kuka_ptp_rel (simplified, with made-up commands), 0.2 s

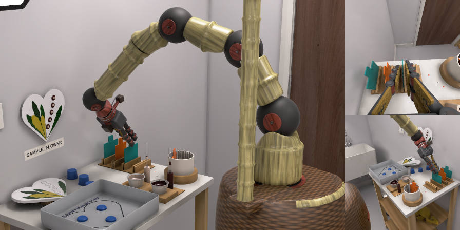R joints -25 30 34 72 -51 62 -51, 683 97 118, 22 -66 -72, -95 -32 0, 12. Torso joints 258. Camera -980 1202 785, 75 -60 -28, -62 -79 0

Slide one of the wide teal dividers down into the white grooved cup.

PTP_REL {A1 0.00, A2 0.11, A3 0.08, A4 -0.01, A5 -0.08, A6 -0.12, A7 0.17}
